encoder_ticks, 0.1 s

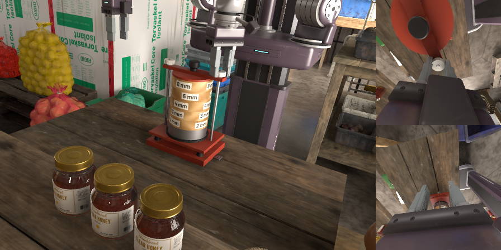R joints 39 10 21 116 0 33 -129, 303 -388 1057, 0 0 -100, -100 0 0, 50. L joints -32 7 35 106 0 32 -90, 337 19 1029, 0 1 -100, -85 52 1, 30. Torso joints 790. Base. Camera 1095 343 1241, -80 -43 -42, -51 86 9
2494,2158,2286,3372,2046,2427,581,50,1688,2132,2447,3252,2045,2412,1028,30,790,0,0,2048

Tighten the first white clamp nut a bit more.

2494,2158,2286,3371,2046,2427,581,50,1688,2133,2447,3251,2045,2414,1033,50,790,0,0,2048
